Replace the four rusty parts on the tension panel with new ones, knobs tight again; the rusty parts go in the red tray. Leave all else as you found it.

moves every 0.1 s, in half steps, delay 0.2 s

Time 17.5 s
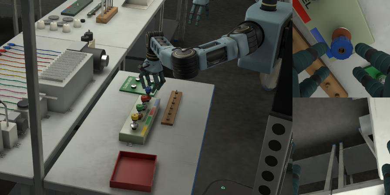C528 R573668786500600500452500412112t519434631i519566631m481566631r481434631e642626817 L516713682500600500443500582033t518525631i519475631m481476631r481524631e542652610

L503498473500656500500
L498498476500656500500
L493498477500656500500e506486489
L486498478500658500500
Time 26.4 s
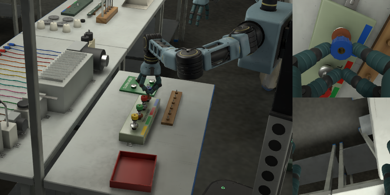C528 R573668786500600500452500412112t519434631i519566631m481566631r481434631e642626817 L514713675500600500594500534022t519519631i519481631m481495627r481507627e545650605

L514498520500354500500e492508512
L510498520500354500500e490508516
L505498523500354500500e488506517
L500498523500354500500
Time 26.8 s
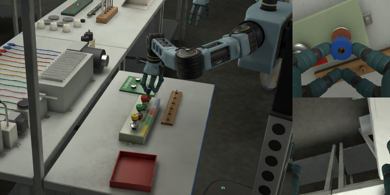C528 R573668786500600500452500412112t519434631i519566631m481566631r481434631e642626817 L516713678500600500538500593022t519519631i519481631m481495627r481507627e544651607

L497498522500354500500
L491498520500354500500
L488498517500354500500
L485498514499354502500
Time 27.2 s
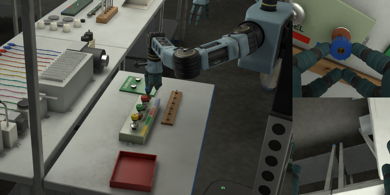C528 R573668786500600500452500412112t519434631i519566631m481566631r481434631e642626816 L516713681500600500457500590022t519519631i519481631m481495627r481507627e542652610

L482498510499354502500
L481498506499356502500
L478498501500356500500e494500511
L480498497500354500500
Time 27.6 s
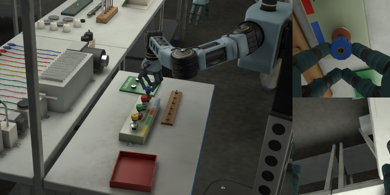C528 R573668786500600500452500412112t519434631i519566631m481566631r481434631e642626817 L513713684500600500404500528022t519518631i519481631m481495627r481507627e540654613

L480498491500354500500
L483498488500354500500
L484498484500354500500
L490498482499354502500
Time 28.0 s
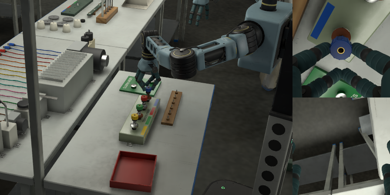C528 R573668786500600500452500412112t519434631i519566631m481566631r481434631e642626817 L510713683500600500414500448022t519518631i519481631m481495627r481507627e540654613

L493498478499356502500
L497498478500362500500t500491497i500515495m500505498r500495498
L501498484500400500500t500497499i500505498m500502499r500498499
L503498492500452500500t500501500i500499500m500499500r500501500
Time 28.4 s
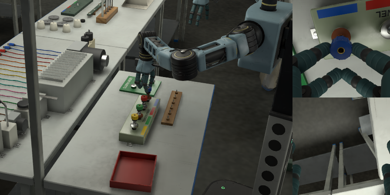C528 R573668786500600500452500412112t519434631i519566631m481566631r481434631e642626817 L507713680500600500480500402022t519519631i519481631m481495627r481507627e541654611

L502498505500526500500t500503500i500497500m500497500r500503500e497496503
L504498514500586500500t500505500i500495500m500495500r500505500
L505498521500626500500t500506500i500494500m500487502r500511502
L510498520500640500500t500504500i500497500m500486503r500512503
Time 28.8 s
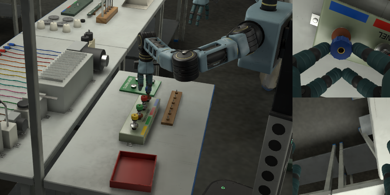C528 R573668786500600500452500412112t519434631i519566631m481566631r481434631e642626817 L507713679500600500501500400027t519521631i519478631m481493627r481509627e541654611

L514498520500644500500t500501500i500499500m500487503r500511503
L518498515500646500500t500499500i500501500
L521500512499646502500m500495501r500504501e497496503
L525500509500646500500r500503501e497492501
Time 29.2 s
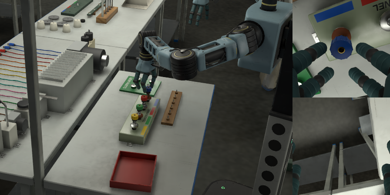C528 R573668786500600500452500412112t519434631i519566631m481566631r481434631e642626817 L509713683500600500430500429035t519526631i519474631m481479630r481521630e540654613

L526500505500646500500
L526498498500646500500
L523498493500646500500
L523498489500646500500
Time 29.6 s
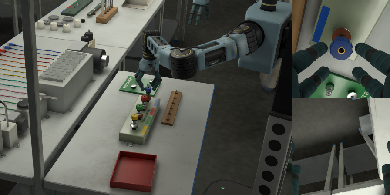C528 R573668786500600500452500412112t519434631i519566631m481566631r481434631e642626817 L512713684500600500400500504034t519525631i519475631m481476631r481524631e540653613

L520498486500646500500
L517500483500646500500
L512500479500646500500
L509500475500646500500
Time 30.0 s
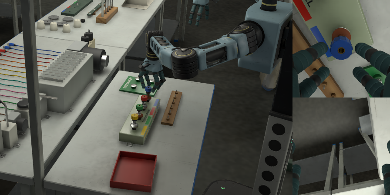C528 R573668786500600500452500412112t519434631i519566631m481566631r481434631e642626817 L516713682500600500436500577034t519525631i519475631m481476631r481524631e542652610

L504498476500646500500
L500498477500646500500e510488482
L493498478500646500500e506488489
L488498479500646500500e505490491
